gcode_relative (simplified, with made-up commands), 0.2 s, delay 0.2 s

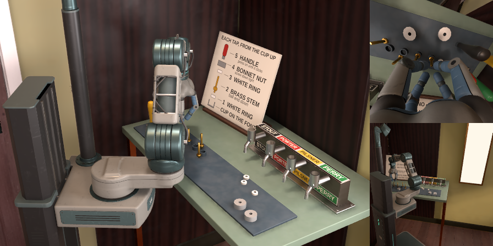R 245 425 106, 0 0 -100, -7 100 0, 22, tips 0 -21 157, 20 0 157, 0 20 157, -20 0 158. Base. Camera 382 -1356 1011, -6 88 -46, 100 6 -2

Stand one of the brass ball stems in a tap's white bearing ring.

G91 G1 X-0.3 Y0.1 Z-14.5 A0.0 B0.0 C0.0 S22.5
